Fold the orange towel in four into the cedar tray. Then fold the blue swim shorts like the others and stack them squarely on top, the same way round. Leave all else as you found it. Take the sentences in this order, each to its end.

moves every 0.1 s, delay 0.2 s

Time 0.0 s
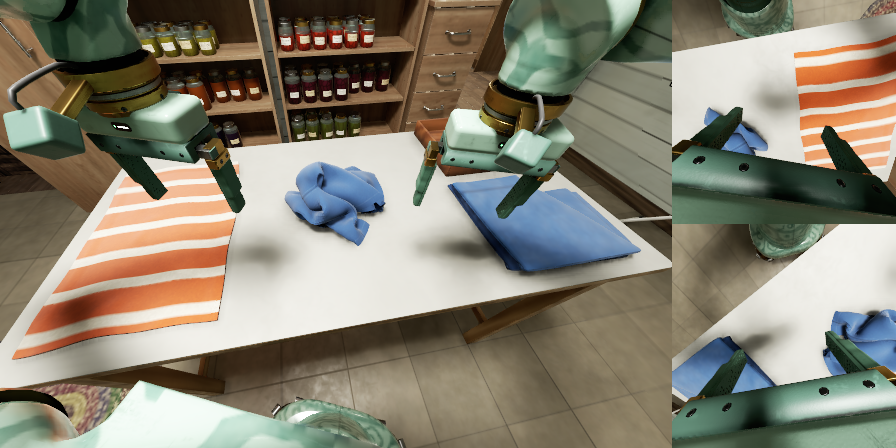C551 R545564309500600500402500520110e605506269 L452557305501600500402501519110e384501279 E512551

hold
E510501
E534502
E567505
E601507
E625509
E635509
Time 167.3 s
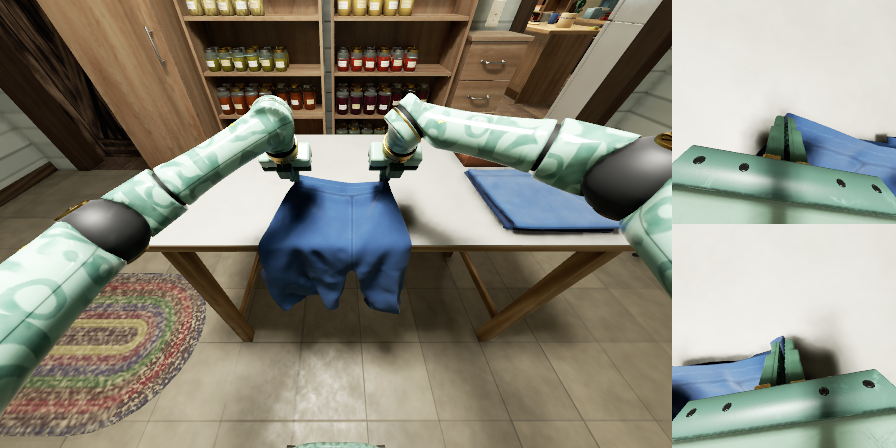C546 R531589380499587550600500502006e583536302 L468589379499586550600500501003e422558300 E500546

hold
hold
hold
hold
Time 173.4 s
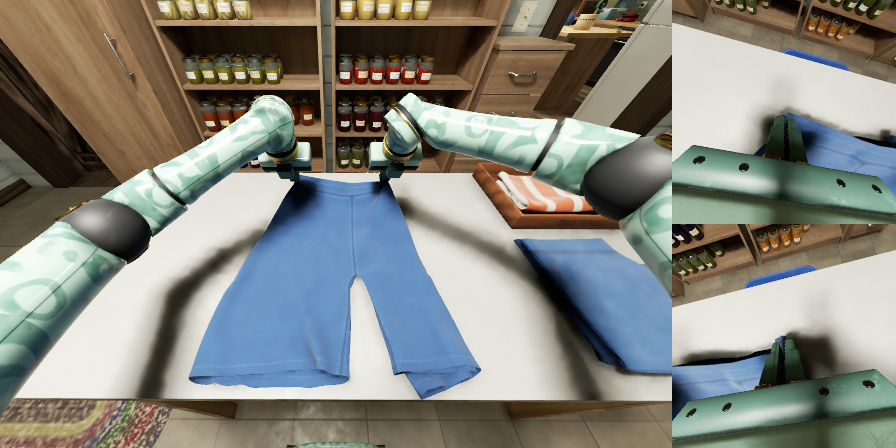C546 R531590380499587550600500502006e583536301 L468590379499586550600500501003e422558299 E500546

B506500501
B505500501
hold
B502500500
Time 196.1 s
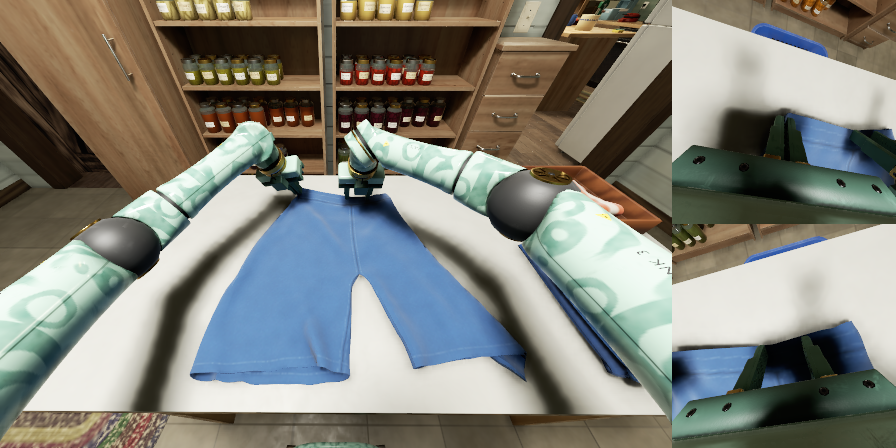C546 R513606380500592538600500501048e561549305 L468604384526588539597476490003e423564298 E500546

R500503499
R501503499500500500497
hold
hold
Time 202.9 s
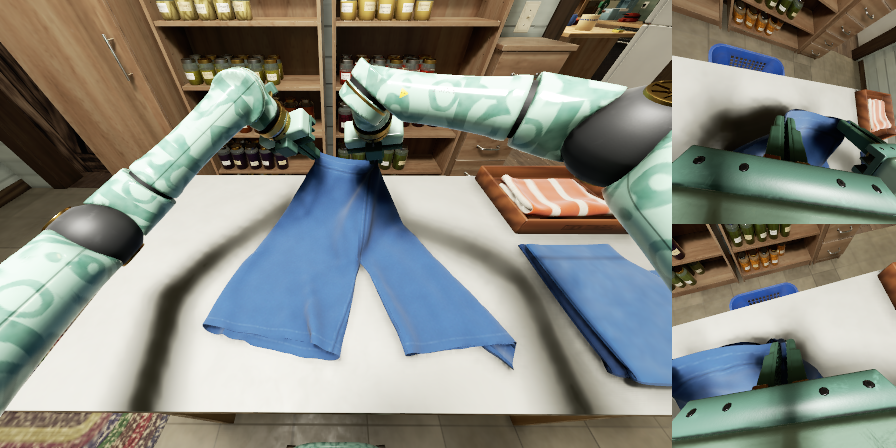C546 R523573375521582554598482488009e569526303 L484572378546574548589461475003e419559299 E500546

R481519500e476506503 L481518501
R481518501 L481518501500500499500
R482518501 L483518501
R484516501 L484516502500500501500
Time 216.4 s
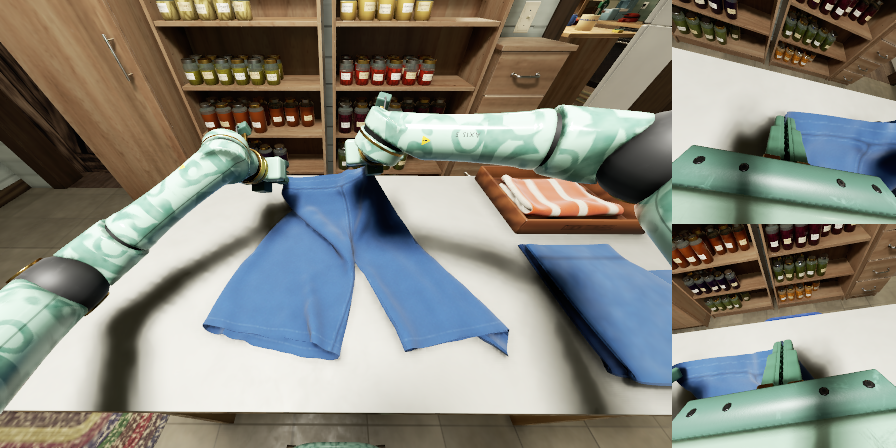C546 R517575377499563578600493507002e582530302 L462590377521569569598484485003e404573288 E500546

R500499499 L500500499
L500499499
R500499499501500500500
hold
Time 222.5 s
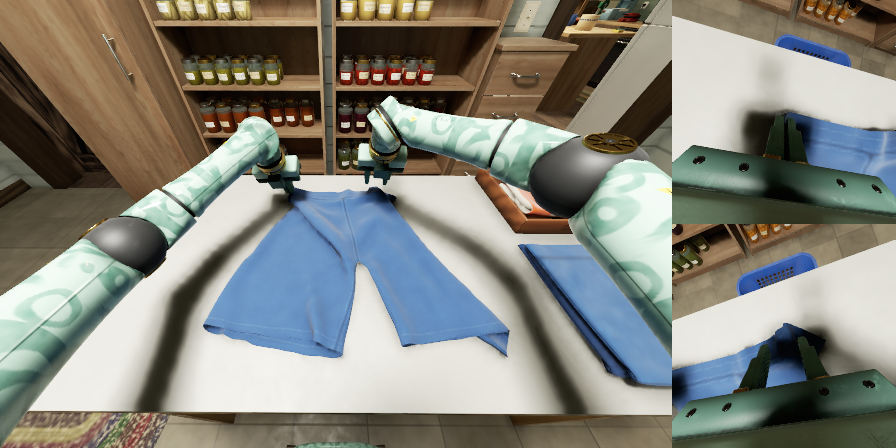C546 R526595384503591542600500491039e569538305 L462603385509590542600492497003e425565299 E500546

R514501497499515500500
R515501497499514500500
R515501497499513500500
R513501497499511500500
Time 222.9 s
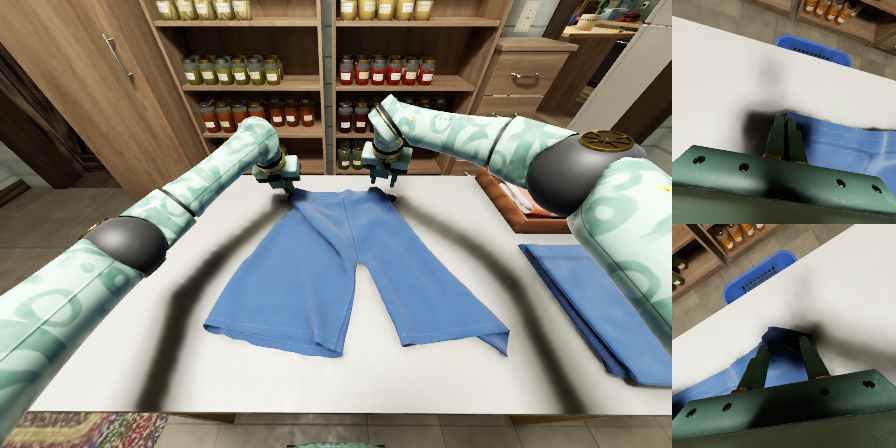C546 R532596383512592537595500468042e568537305 L462603385509590542600492497003e425565299 E500546

R510501497499508500500
R507501498499506500500
R504501499
hold
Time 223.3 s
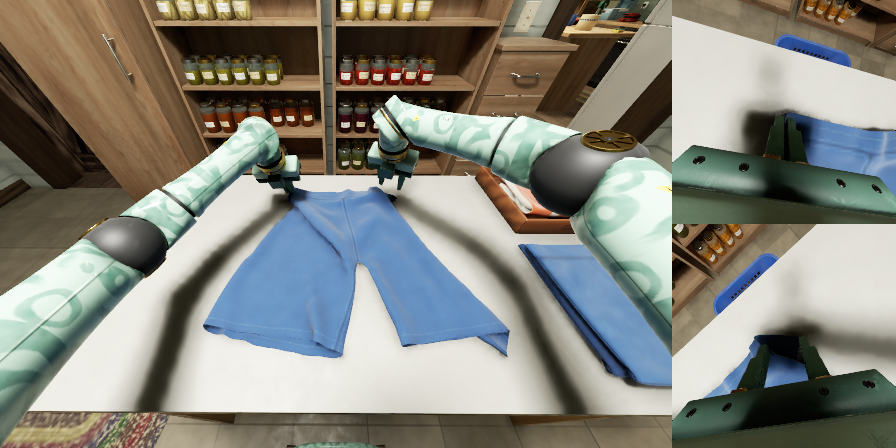C546 R537597382517592534589500454042e569537305 L462603385509590542600492497003e425565299 E500546

R500499499500500500500
hold
hold
R501501499500503500500
R502504498500506500500
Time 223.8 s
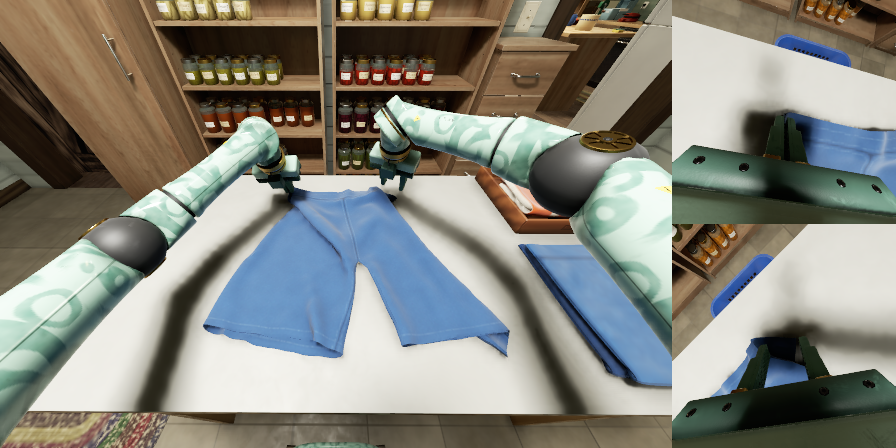C546 R539597382519593532587500450042e569537305 L462603385509590542600492497003e425565299 E500546

R503509497500510500500
R504512497500513500500
R502514497500510500500
R500514498
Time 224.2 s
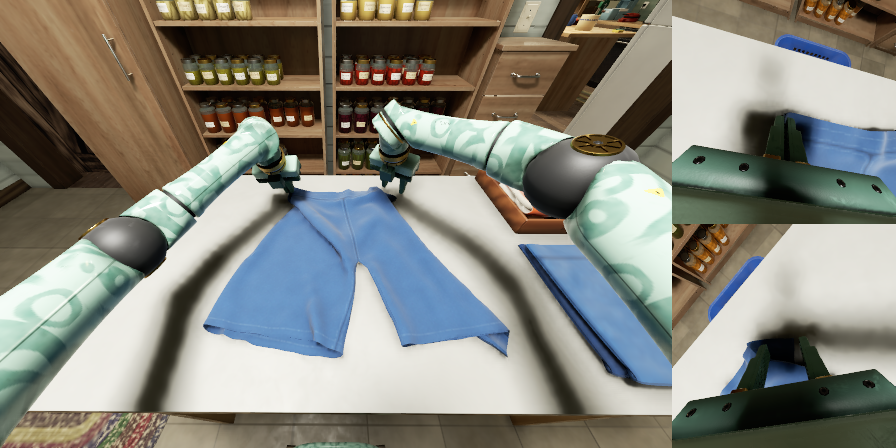C546 R540600382522593530581500441042e568538305 L462603385509590542600492497003e425565299 E500546

R500511499501501500500
R501509500
hold
hold
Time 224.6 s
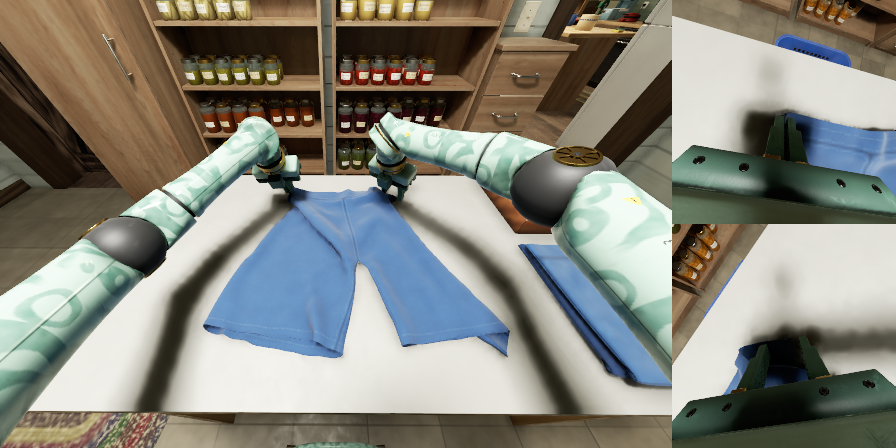C546 R540605381524593529577500436042e566542305 L462603385509590542600492497003e425565299 E500546

R499499499
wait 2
R500501499
R500502499
R501503499
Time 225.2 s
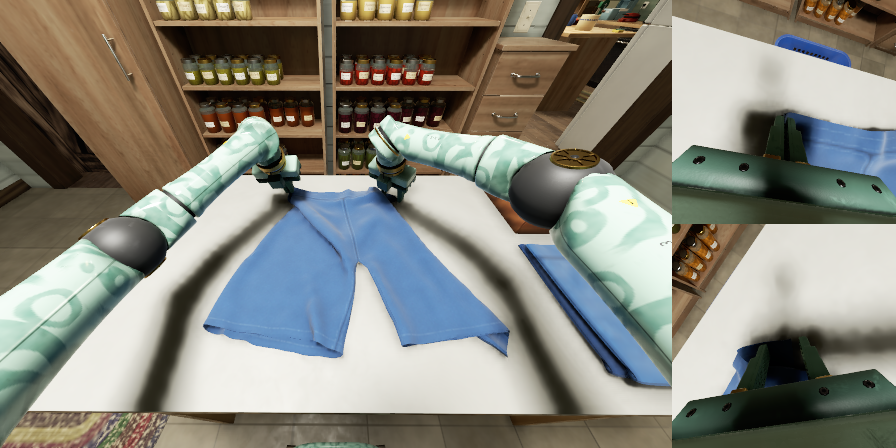C546 R540606381524593529577500436042e566542305 L462603385509590542600492497003e425565299 E500546

R500502500
R500502500
R500503499
R500503499500500500503
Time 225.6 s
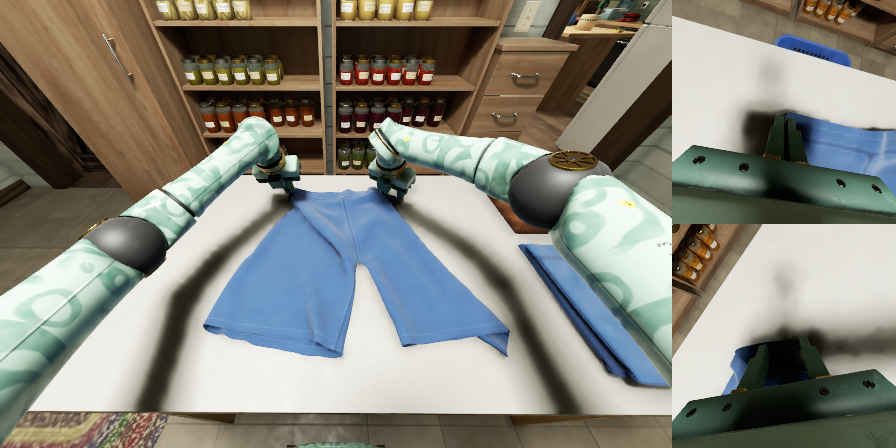C546 R540607381524593529577500436042e566543305 L462603385509590542600492497003e425565299 E500546

R500503499500500500503
R500504500
hold
R500503499
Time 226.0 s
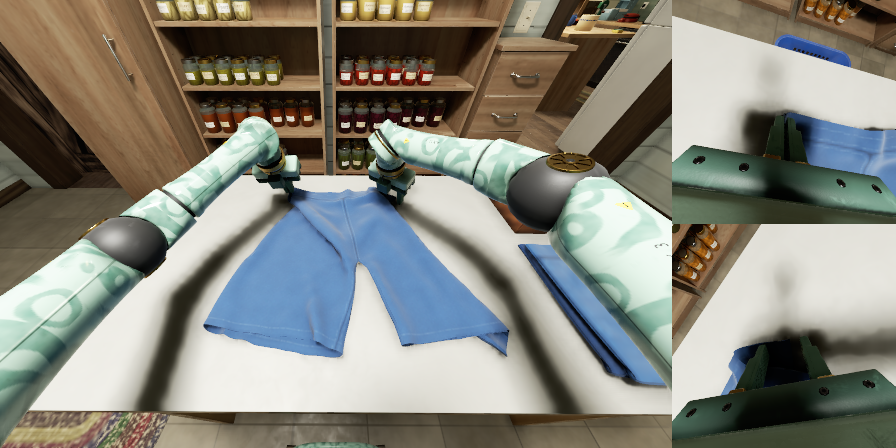C546 R540608382524593530577501436044e566544305 L462603385509590542600492497003e425565299 E500546

hold
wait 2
R500503500499500500493
hold
R499503500499500499493
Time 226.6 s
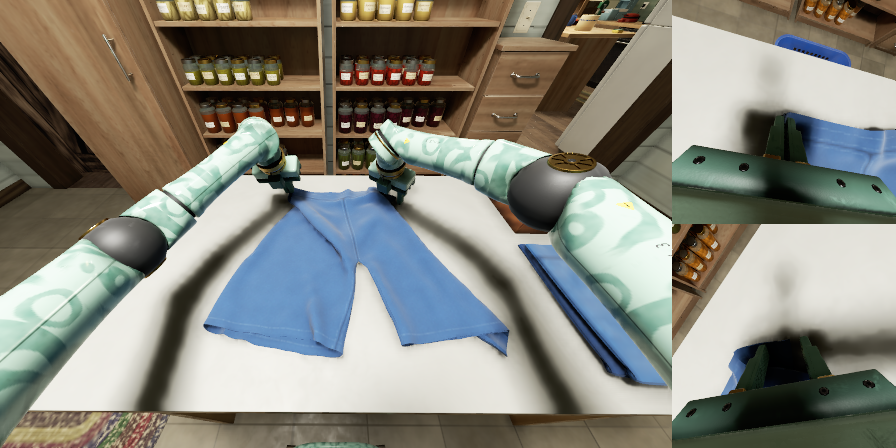C546 R540608381523592530577501436044e566544305 L462603385509590542600492497003e425565299 E500546

hold
R499502500499500500490
R499503500
R499503500500500500496
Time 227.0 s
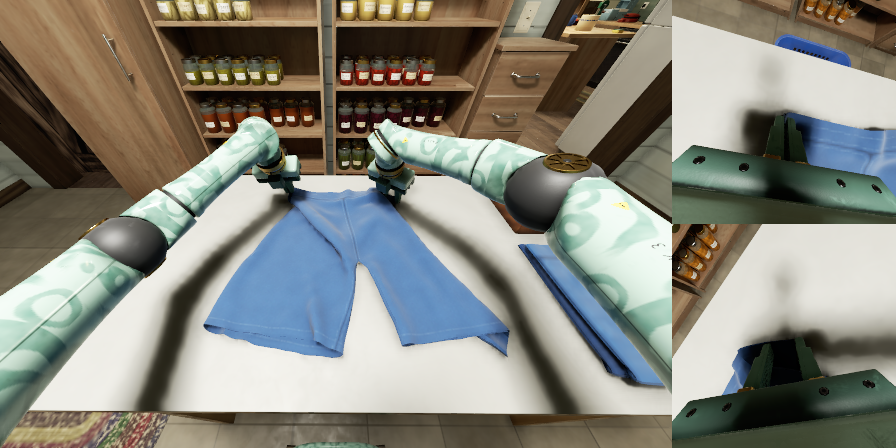C546 R540608382524593529577501436032e565544305 L462603385509590542600492497003e425565299 E500546

hold
R499503500499500499492
hold
R499503500499500500497
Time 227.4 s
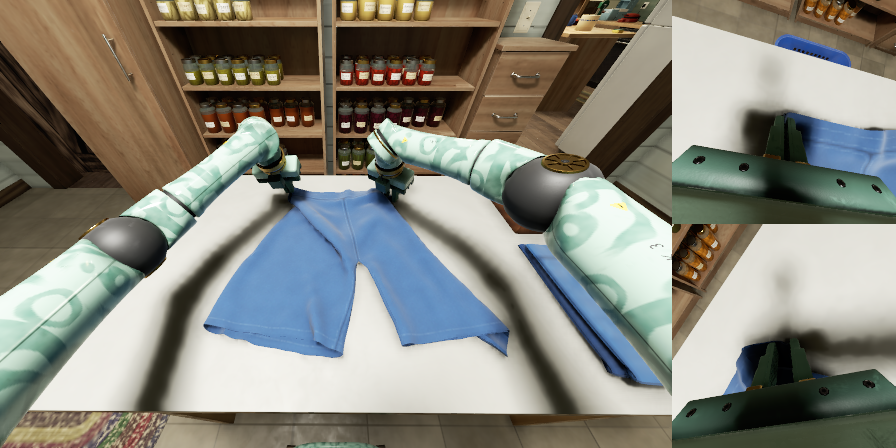C546 R539608382523593530577501436018e565544305 L462603385509590542600492497003e425565299 E500546

R499503500500500500500
R499502500
R499502501
R499503501
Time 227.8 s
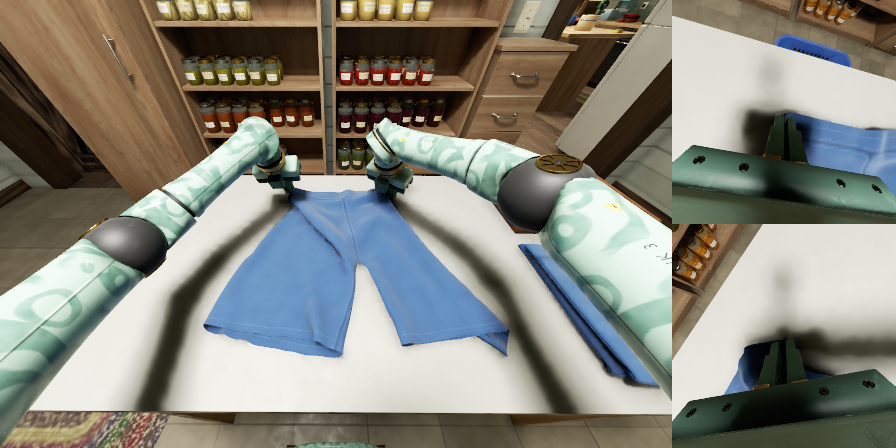C546 R539608382524593529577500436008e563544305 L462603385509590542600492497003e425565299 E500546

R499503500
hold
R499502500
hold
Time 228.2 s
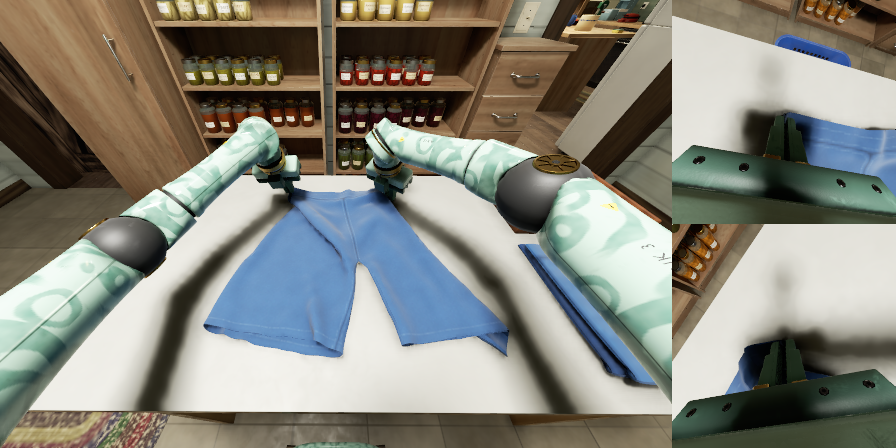C546 R539608383524593529577500436008e562544305 L462603385509590542600492497003e425565299 E500546

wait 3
R500500500501497501500 L500498500501500501500
R500497500502493502500 L501496500
R501492501503489503500 L503493499501500502500
R501487501504486504495 L504491498502499502500
R501484500504485505500 L504489498502499502500
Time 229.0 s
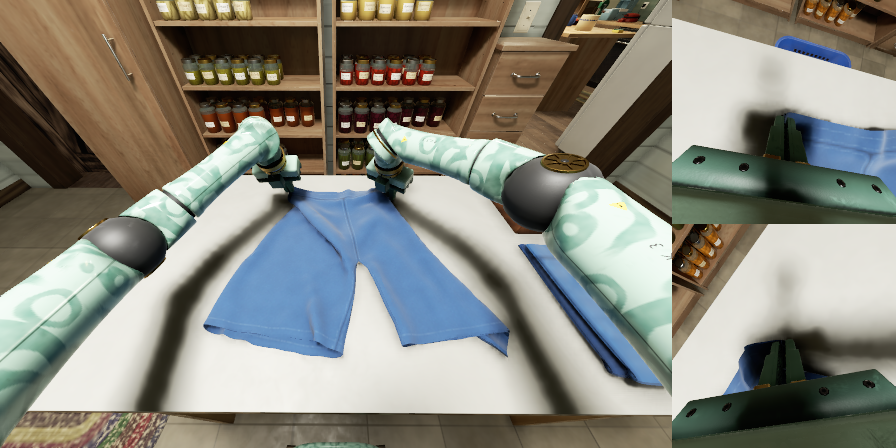C546 R539607382522593531580502439006e565544305 L462603385508590543600493497003e425564299 E500546

R501483500504485505500 L503489498502499502500
R502483500505485504500 L504487498502499502500
R502483500505485504500 L504487497502499502500
R502482499504486500500 L505486497503499502500
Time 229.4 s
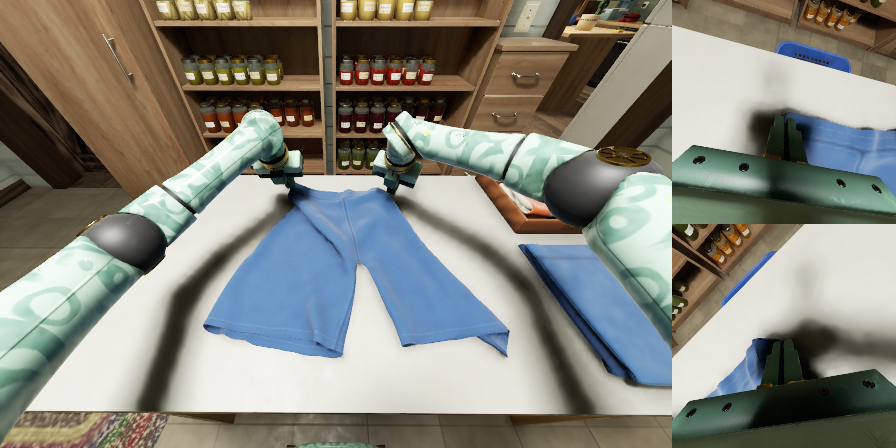C546 R539602383509592539590510457003e577541304 L464599385505589545600495498003e425563299 E500546

R502482499504486495500 L505485496503499502500
R502481498505486493500 L504483496503499501500
R503481497504487493500 L504483496503500501500
R504482497504488493500 L504483496503500501500
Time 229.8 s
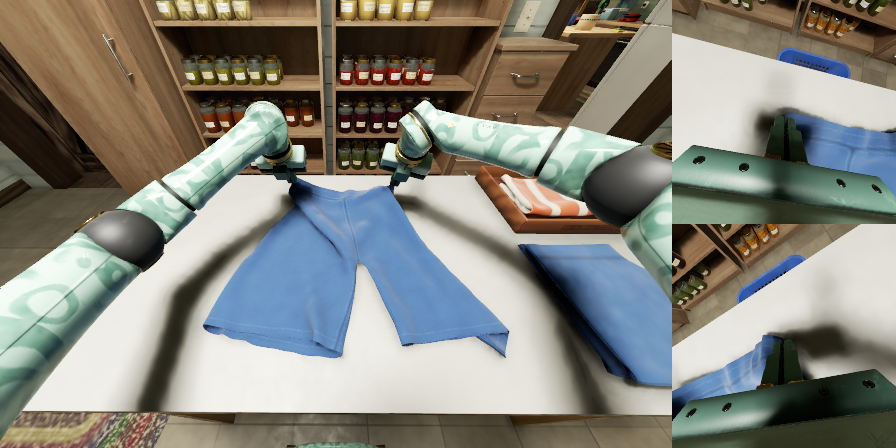C546 R540595383500589546597512478003e585538301 L466593384502587549600498499003e425562299 E500546

R503484498503490494500 L504485496502499501500
R502487498503492496500 L503488497501499501500
R501491498502494497500 L502491497501500501500
R502495499 L501495498
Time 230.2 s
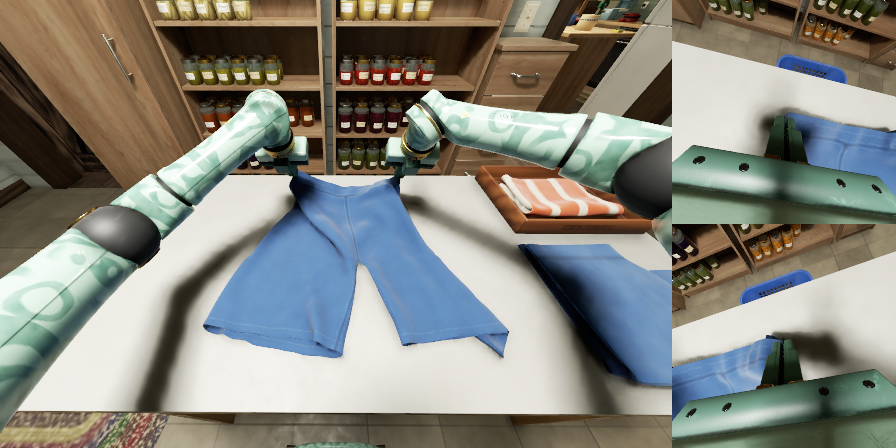C546 R541587382500586551600503495003e589534300 L467586382501585552600499500003e424560300 E500546

R500497499500499499500
R500499499
hold
hold
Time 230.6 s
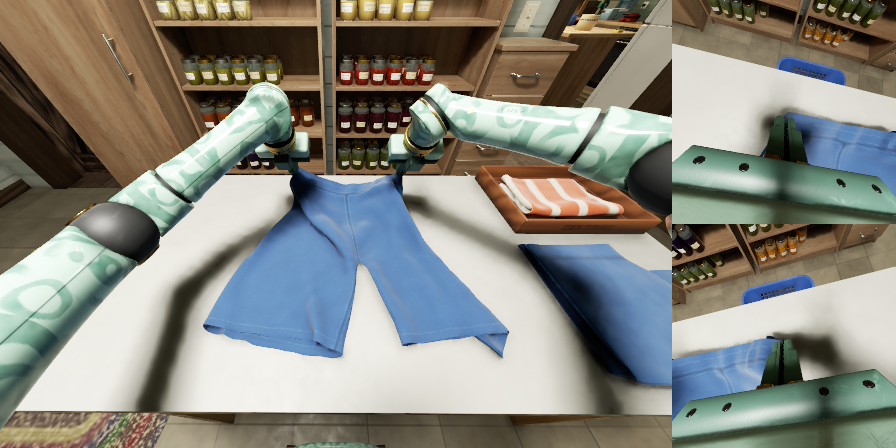C546 R541585382500585553600500501003e590532299 L468584382500585553600500500003e424559300 E500546

hold
R501498500 L499499499
R502497500 L498497499
R502496499 L497496499
R502496499 L497495500
R503495499 L497496500
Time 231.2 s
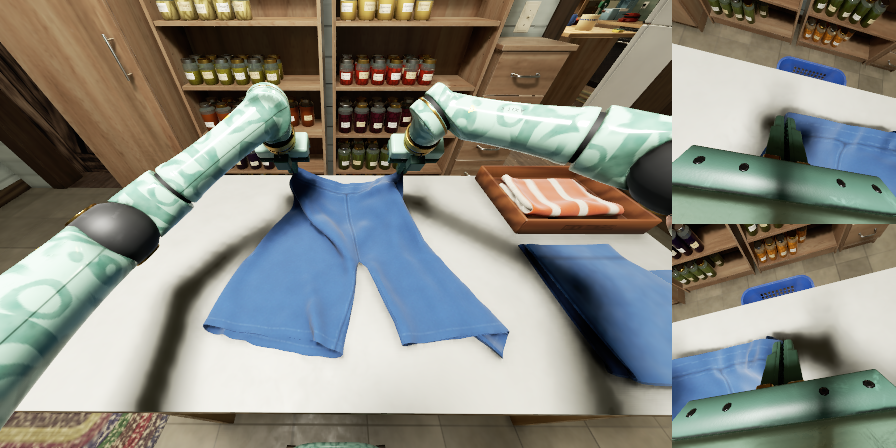C546 R542585382500585553600500501003e590532299 L468584381500585553600500500003e424559300 E500546

R503495499 L497496499
R503496499 L497496499
R503496499 L497495499
R503495499 L497495500
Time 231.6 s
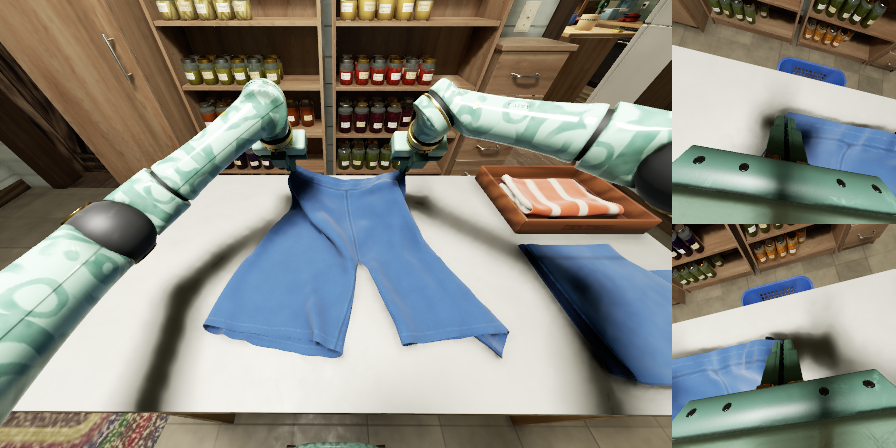C546 R543583382500585553600500501003e591531298 L467583381500585553600500500003e423558300 E500546

R503495499 L497495500
R503495499 L497495499
R503496500 L497496499
R503496500 L497496499
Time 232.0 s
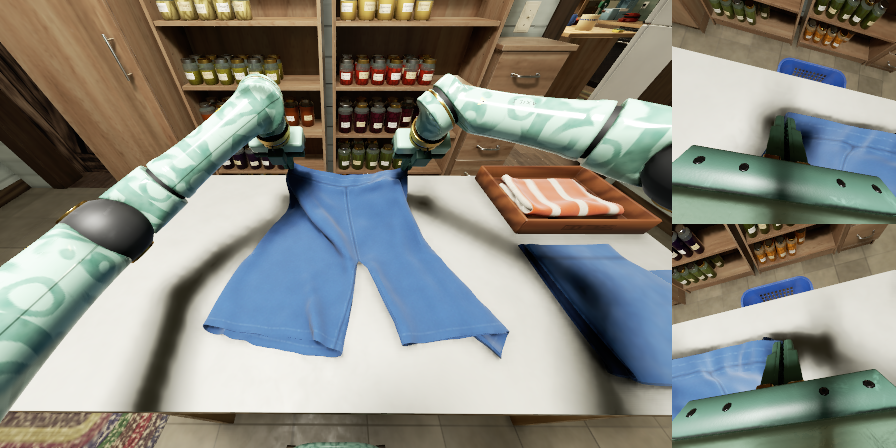C546 R544582382500585553600500501003e592531298 L465581382500585553600500500003e423558300 E500546

R503496499 L497496500
R503495499 L497495500
R503495499 L496495499
R503495499 L496495499
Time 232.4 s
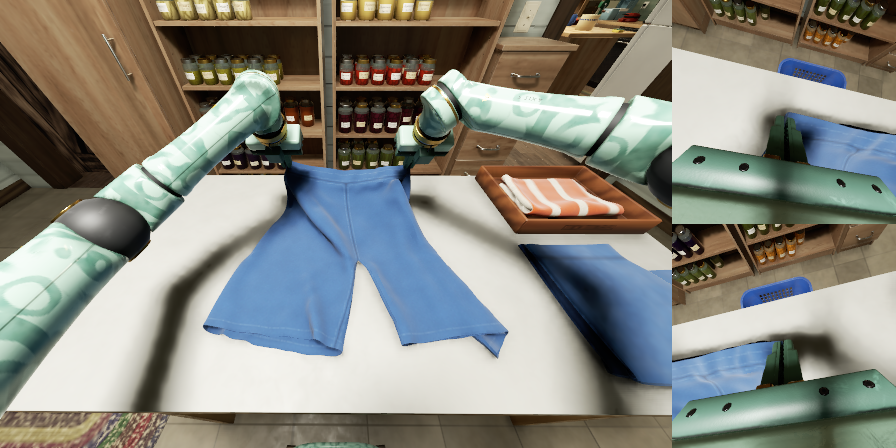C546 R545581382500585553600500501003e593530297 L464580381500585553600500500003e422557300 E500546

R503496499 L497496499
R503496499 L497496500
R503496500 L497496500
R503496500 L496496499
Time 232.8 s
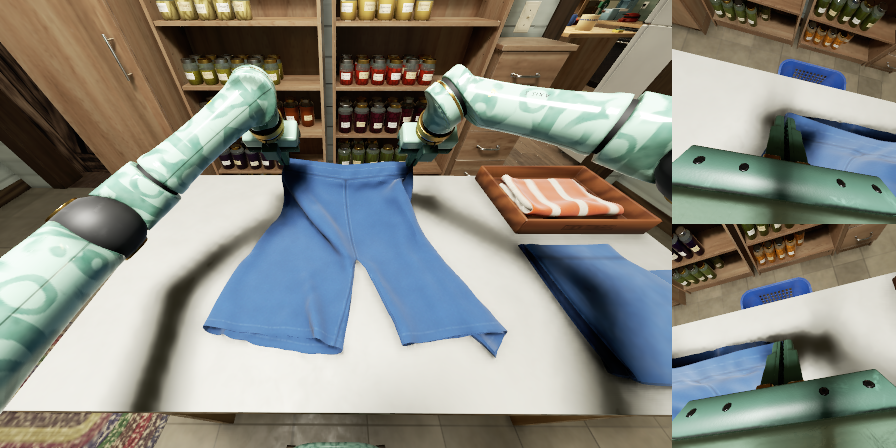C546 R546579382500585553600500501003e594529297 L463578382500585553600500500003e421556300 E500546

R500500499 L500500499
hold
hold
hold
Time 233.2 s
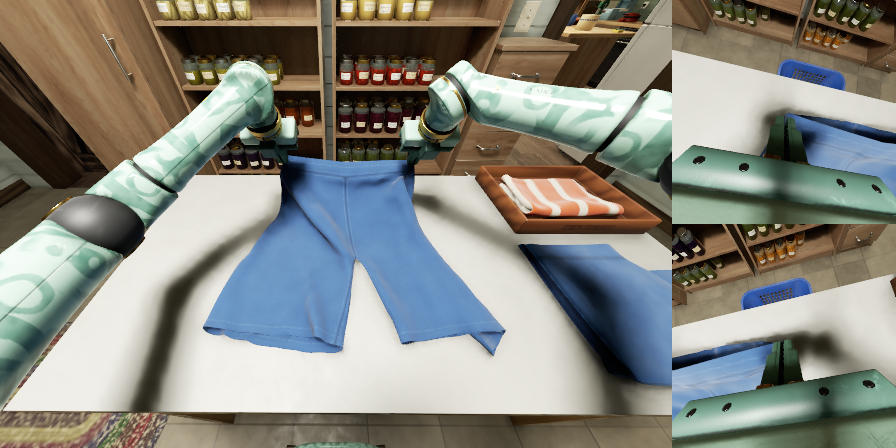C546 R547578382499585553600500501003e594529297 L463577382501585553600500500003e421556300 E500546

hold
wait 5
R500493495502500500500 L499493495502499501500
R500485490503500500500 L498485489504499501500
R500475483505500500500 L498476483505500500500
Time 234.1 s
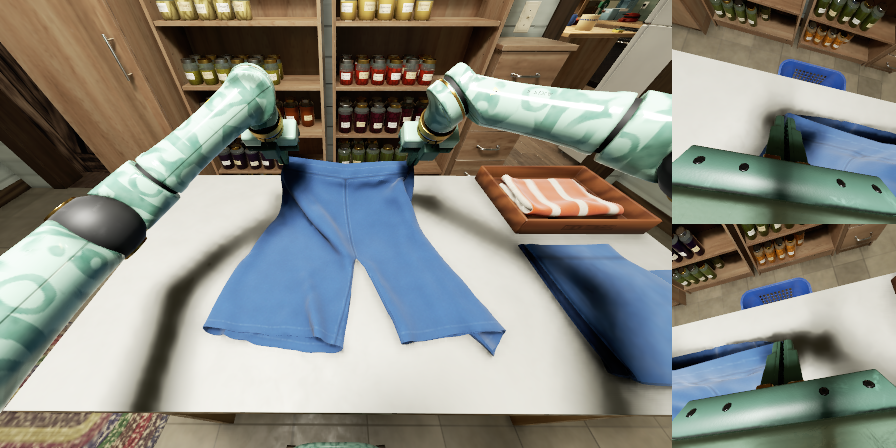C546 R547578382500585553600500501003e594529297 L463577382500585553600500500003e421556300 E500546

R499469479506500500500 L499470479506500500500
R499466478507500499500 L499467478507500500500
R500465478507500499500 L499466478507499501500
R500465478507500500500 L499466478507499500500
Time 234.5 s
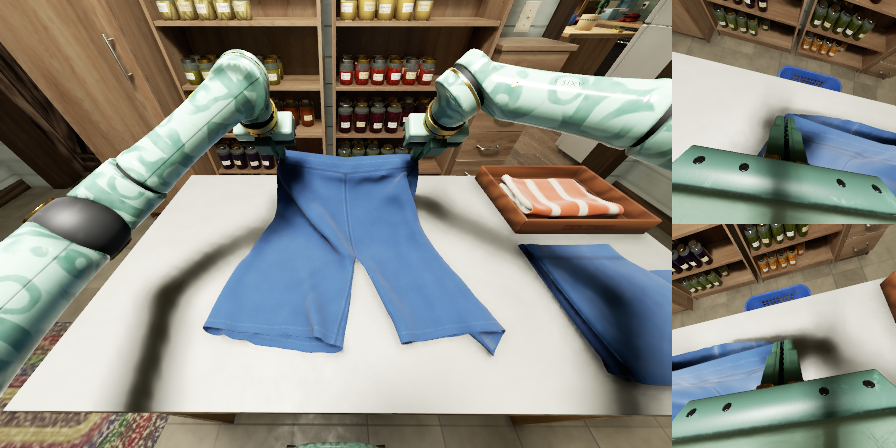C546 R547570376499581558600501501003e600525293 L463569376500581558600500500003e416555299 E500546

R500465478507500500500 L499466478507500500500
R499465479507500499500 L499465478507500501500
R499465479507501499500 L499465479507500501500
R500465479507501500500 L499464480507499500500
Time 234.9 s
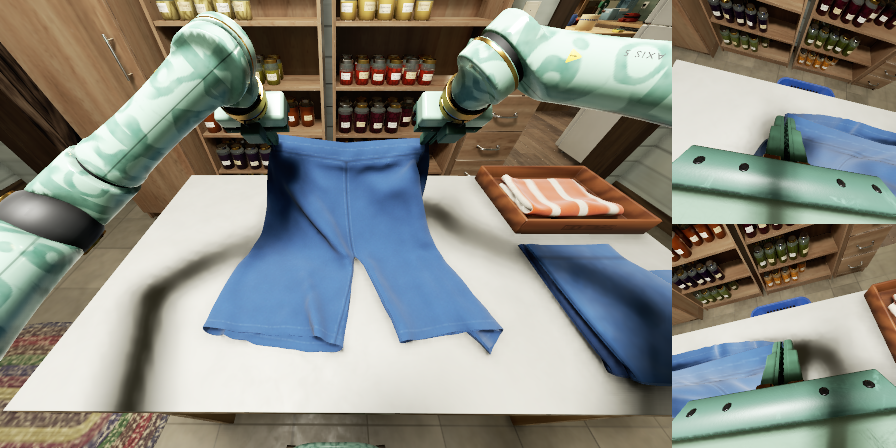C546 R546555367499575567600500501003e605519287 L463555367500574567600500501003e410551297 E500546

R500465480507500500500 L499464480507499500500
R500464480507500500500 L499464480508500501500
R500464481508500500500 L499464480508500500500
R500463481508500499500 L500463481508500500500e497480498
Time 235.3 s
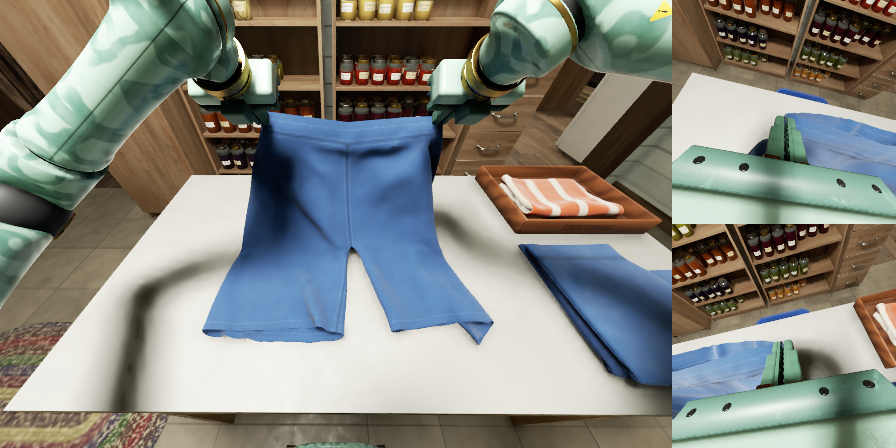C546 R546541359499567574600500501003e609513282 L463541358499567574600500501003e407543297 E500546

R500464481508500499500 L500463481508500500500
R501464481508500500500e503484485 L500463481508500500500
R500463482508500500500 L499463482509499500500
R500463482508500500500 L499463482509499501500
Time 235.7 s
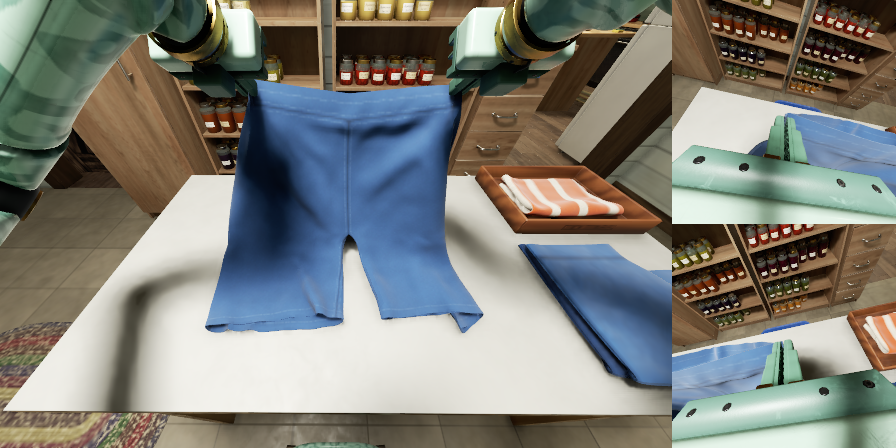C546 R546526351499558581600500501003e612507276 L463526351500558581600500501003e405534295 E500546

R500464483508500500500 L499463483508500501500
R501464483509500500500 L500463483508500500500
R501463484509501499500 L500463483508500500500
R500462484508501499500 L499463484508500500500e502479494
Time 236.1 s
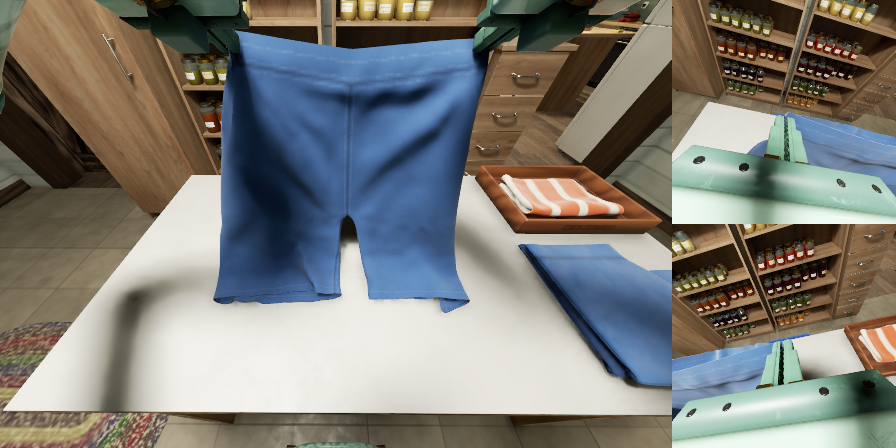C546 R546513345499550587600500501003e613502271 L463513344499549587600500501003e403524293 E500546

R500463484508500500500 L499463484509500500500e502482495
R500463484508500500500 L499463485509499500500e504481494
R501463485508500500500 L500463485509499500500
R500467487508500500500 L500466487507500500500
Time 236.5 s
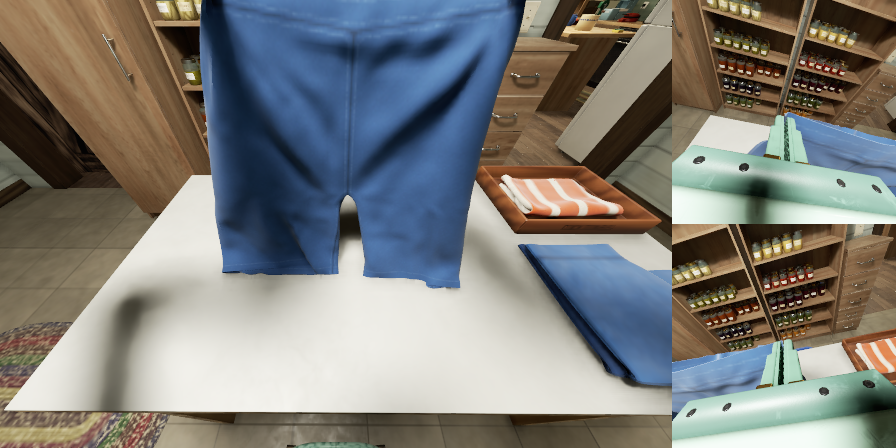C546 R546498338500539592600500501003e613497266 L463498338500539592600500501003e404515291 E500546

R500470489507500500500 L499469488507500500500
R500477490505501500500e499490492 L499476490505500500500
R500483493504500500500e499492493 L499484494504500500500
R500491497 L499492497
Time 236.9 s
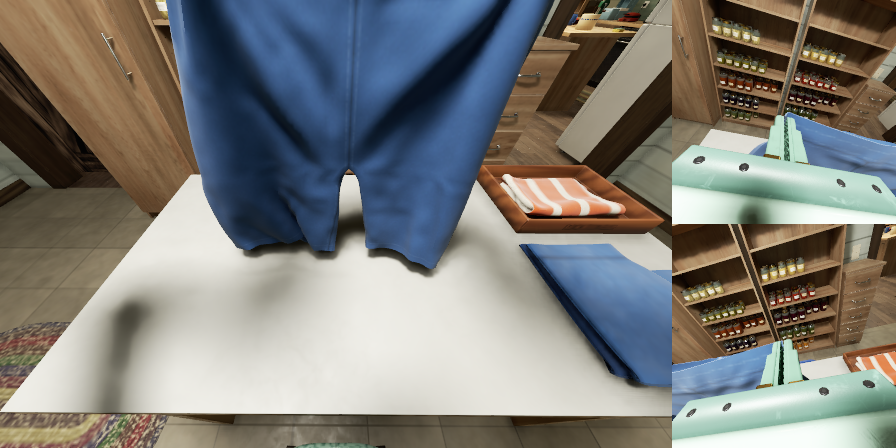C546 R546483332499528596600500501003e612493262 L463483332499529596600500501003e405507287 E500546

L500498499
hold
hold
hold
